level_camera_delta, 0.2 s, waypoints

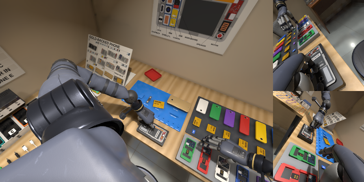R 361 626 128, -19 97 18, -70 -26 67, 96, tips 15 -12 123, 21 106 124, 4 106 125, -13 107 122, -28 104 102. L 54 686 290, 1 100 -1, -85 2 53, 16, tips 17 -25 107, 17 -69 108, 6 -43 75, -10 -40 66, -22 -39 59. Base. Head 51 51. Camera 716, 0 78 63, 100 0 0

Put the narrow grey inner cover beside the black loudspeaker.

R500500500t500500500 L501490505500500500496t500495498i501505498m500500499r500500499l501500499 B500500500 E499500
